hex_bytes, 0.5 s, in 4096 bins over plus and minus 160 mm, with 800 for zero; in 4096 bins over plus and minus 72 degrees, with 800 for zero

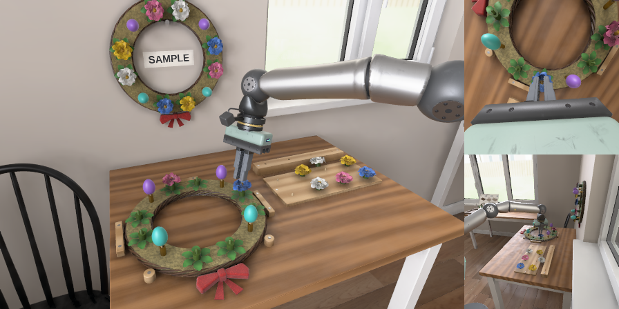R 20 368 619, -17 97 -19, -78 -2 62, 8. Base. Camera 454, 0 45 89, 100 0 0

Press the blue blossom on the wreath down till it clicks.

7E67FE86A800800800FFB800800800
